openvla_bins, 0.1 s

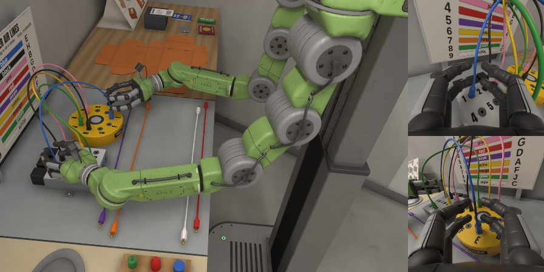R -308 -117 1220, -85 40 -35, -52 -49 70, 14, tips 18 -15 147, 18 15 146, -18 16 146, -18 -16 146. L -413 47 1013, -79 -32 52, 60 -56 57, 16, tips 18 16 147, 18 -16 147, -18 -17 146, -18 16 147. Base. Camera 839, 9 -76 -64

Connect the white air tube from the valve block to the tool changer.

133 125 130 128 128 128 29 128 128 128 128 128 128 128 128 128 128 128 128 133 130 124 128 128 128 30 128 128 128 128 128 128 128 128 128 128 128 128 128 128 128
